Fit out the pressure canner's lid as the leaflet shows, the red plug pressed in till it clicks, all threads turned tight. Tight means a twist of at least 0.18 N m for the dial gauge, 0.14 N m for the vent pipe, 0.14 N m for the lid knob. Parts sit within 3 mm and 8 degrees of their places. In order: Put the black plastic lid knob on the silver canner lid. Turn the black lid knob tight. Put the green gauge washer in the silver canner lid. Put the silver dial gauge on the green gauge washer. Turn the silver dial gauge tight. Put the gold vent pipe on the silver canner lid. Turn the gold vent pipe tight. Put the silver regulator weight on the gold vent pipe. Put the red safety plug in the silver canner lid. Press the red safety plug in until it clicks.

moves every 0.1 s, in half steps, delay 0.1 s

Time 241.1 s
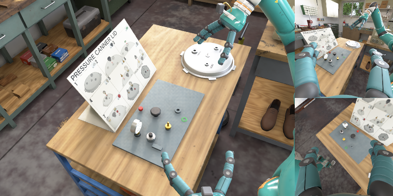C548 R537631419439573469464510593126t500425646i512574647m488574647e621646436 L514632319497508600600497503126t500575645i512426647m488426647e508684213

hold
B501498497
B505492489
B510484478
B515477468
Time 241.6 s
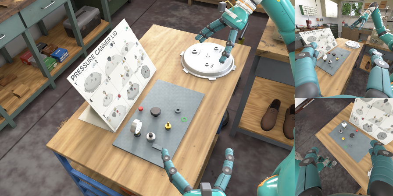C548 R540630422438573470466510594126t500425646i512574647m488574647e623646437 L514632322499507600600497501126t500575645i512426647m488426647e506684215

B518472461
B519468457
B519468456
B518470459
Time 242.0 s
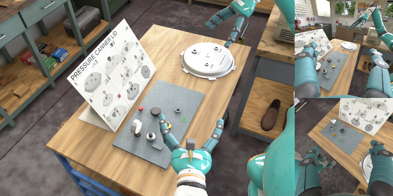C548 R551631444435573478478510597126t500425646i512574647m488574647e634646447 L513632348511508599599497489126t500575645i512426647m488426647e493684240

B516473463
B513479471
B509486480
B504494491
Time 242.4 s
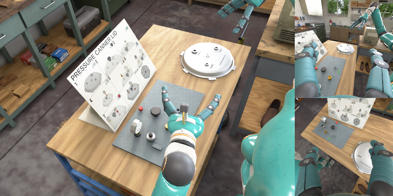C548 R562631460433572484487510599126t500425646i512574647m488574647e647646456 L515632368521508597598497479126t500575645i512426647m488426647e484684266

hold
hold
hold
hold
